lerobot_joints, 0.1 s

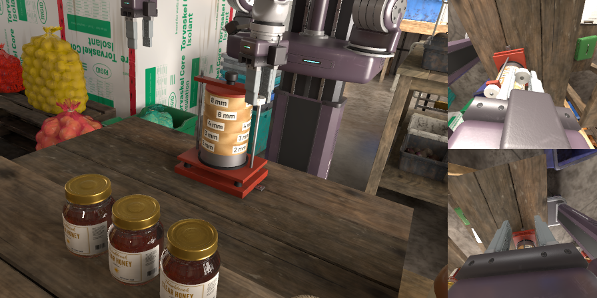R joints 39 10 21 116 0 33 -129, 304 -388 1057, -1 0 -100, -100 0 1, 50. L joints -23 16 33 95 -1 36 93, 406 43 1020, 0 0 -100, 94 -34 0, 30. Torso joints 790. Base. Camera 1095 343 1241, -80 -43 -42, -51 86 9
{"right_j1.pos": 39.2, "right_j2.pos": 9.6, "right_j3.pos": 20.9, "right_j4.pos": 116.4, "right_j5.pos": -0.2, "right_j6.pos": 33.3, "right_j7.pos": -128.8, "right_grip.pos": 53, "left_j1.pos": -23.0, "left_j2.pos": 16.0, "left_j3.pos": 33.3, "left_j4.pos": 94.7, "left_j5.pos": -0.5, "left_j6.pos": 35.7, "left_j7.pos": 93.4, "left_grip.pos": 32, "t1.pos": 790.0, "forward.pos": 0.0, "left.pos": 0.0, "turn_left.pos": 0.0}

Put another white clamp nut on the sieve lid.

{"right_j1.pos": 39.2, "right_j2.pos": 9.7, "right_j3.pos": 20.9, "right_j4.pos": 116.3, "right_j5.pos": -0.1, "right_j6.pos": 33.3, "right_j7.pos": -128.9, "right_grip.pos": 53, "left_j1.pos": -30.2, "left_j2.pos": 15.6, "left_j3.pos": 29.8, "left_j4.pos": 92.3, "left_j5.pos": -0.3, "left_j6.pos": 42.4, "left_j7.pos": 113.4, "left_grip.pos": 22, "t1.pos": 790.0, "forward.pos": 0.1, "left.pos": 0.0, "turn_left.pos": 0.0}
